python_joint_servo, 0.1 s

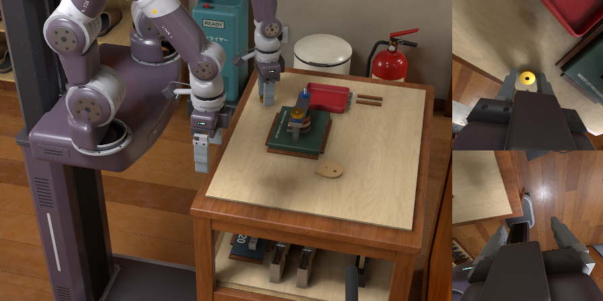R joints -3 -11 27 126 0 38 3, 299 -174 194, -1 0 -100, 0 -100 0, 94. L joints 27 20 40 109 0 11 0, 322 325 28, -1 0 -100, 45 -89 0, 45. Torso joints 688. Base. Camera 659 -1408 1162, -20 77 -60, 97 25 -1
right.servo_j([-0.059, -0.193, 0.468, 2.206, -0.002, 0.666, 0.061])
right.gripper.move(0.094)
left.servo_j([0.479, 0.349, 0.692, 1.905, -0.008, 0.200, -0.002])
left.gripper.move(0.045)
torso.move(0.688)
base.move(0.000, 0.000, 0.000)

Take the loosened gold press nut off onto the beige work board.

right.servo_j([-0.058, -0.194, 0.469, 2.206, -0.002, 0.665, 0.059])
left.servo_j([0.454, 0.265, 0.643, 1.949, -0.008, 0.290, -0.090])
left.gripper.move(0.046)
